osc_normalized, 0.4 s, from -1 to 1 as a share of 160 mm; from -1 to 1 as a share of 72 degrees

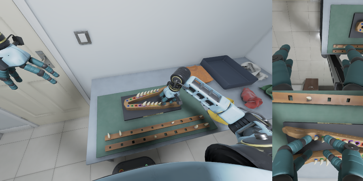R 426 -277 169, 7 1 -100, -5 100 0, 24, tips 19 -20 131, 19 20 131, -19 20 131, -19 -20 131. L 469 301 430, 0 0 -100, 0 -100 0, 112, tips 19 66 131, 19 -66 131, -19 -66 131, -19 66 131. Base. Head -12 52. Camera 127 -15 711, 60 -13 -79, -21 -98 0

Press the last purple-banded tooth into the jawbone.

[-0.466, -0.570, 0.006, -0.002, -0.002, -0.606, 0.59, 0.000, 0.000, 0.000, 0.000, 0.000, 0.000, 0.000, 0.000, 0.000, 0.000, 0.000, 0.000, 0.000, -0.002, 0.000, 0.000, 0.000, 0.000, -1.00, 0.000, 0.000, 0.000, 0.000, 0.000, 0.000, 0.000, 0.000, 0.000, 0.000, 0.000, 0.000, 0.000, 0.000, 0.000, 0.000, 0.000]
